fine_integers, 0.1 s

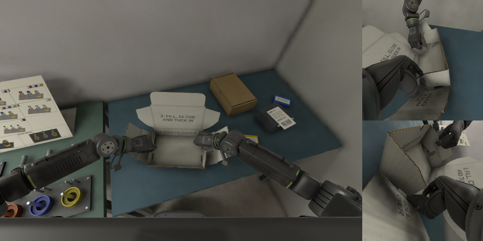R 447 -95 38, 44 -7 -90, 16 99 0, 0, tips 14 32 89, 16 44 90, 6 38 52, -9 36 47, -18 35 42. L 393 133 63, 13 -17 -98, -31 93 -20, 0, tips 12 -33 89, 16 -45 92, 5 -37 54, -8 -34 48, -18 -34 44. Base. Head 0 56. Camera 119 1 704, 56 0 -83, 0 -100 0
44701,-9502,3761,2129,26757,-446,0,1422,3232,8885,1595,4447,9032,555,3830,5167,-889,3580,4674,-1840,3540,4241,39347,13288,6350,-4933,29847,-2862,0,1244,-3286,8931,1575,-4545,9187,526,-3682,5354,-809,-3414,4834,-1791,-3373,4410,0,0,0,-17,9780

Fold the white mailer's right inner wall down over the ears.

44779,-9646,2881,2125,26820,-506,0,1765,4986,7837,1999,2862,7994,554,3727,5316,-908,3601,4649,-1781,3455,4297,41448,13072,4913,-5289,30862,-3368,0,1804,-5027,7858,1960,-2910,7958,523,-3750,5291,-811,-3486,4757,-1762,-3381,4400,-1,-7,1,-9,9779
